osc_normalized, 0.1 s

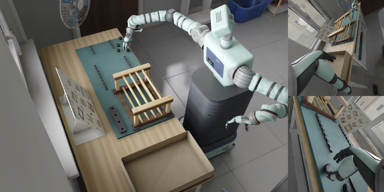R 462 -600 60, 0 0 -100, 86 50 0, 40, tips 13 13 104, 18 66 105, 3 66 105. L 299 462 281, 0 0 -100, -76 64 0, 81, tips 13 10 103, 18 -89 104, 3 -90 105. Base. Camera 1096 982 1489, -29 -58 -76, -90 43 1

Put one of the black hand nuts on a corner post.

[0.000, 0.000, -0.054, 0.000, 0.000, 0.000, 0.00, 0.000, 0.000, 0.000, 0.000, 0.000, 0.000, 0.000, 0.000, 0.000, 0.000, 0.000, 0.000, 0.000, 0.000, 0.000, -1.00, 0.000, 0.000, 0.000, 0.000, 0.000, 0.000, 0.000, 0.000, 0.000, 0.000, 0.000, 0.000]
